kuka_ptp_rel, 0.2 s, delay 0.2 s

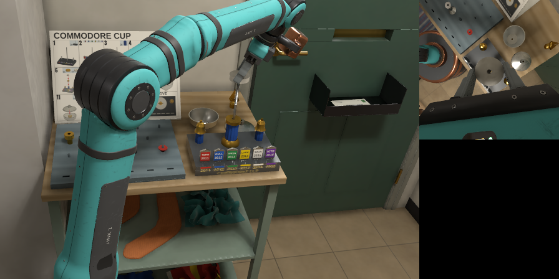R joints 37 8 82 21 100 65, 620 -316 1058, 7 40 -92, 99 -16 0, 57. Camera -502 -244 1590, 82 0 -57, 5 -100 8

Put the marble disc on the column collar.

PTP_REL {A1 0.01, A2 -0.11, A3 1.98, A4 -0.11, A5 -1.73, A6 -0.70}
GRIP(46.6)
